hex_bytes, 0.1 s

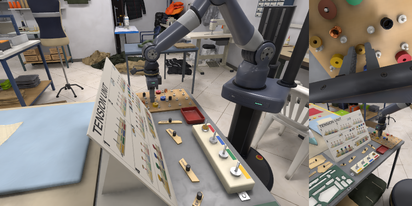R -18 397 734, 0 100 0, -12 0 99, 19. Base. Camera 419, -1 50 87, 100 2 0

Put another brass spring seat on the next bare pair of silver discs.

7FF7FD7F3800800800E0E800800800
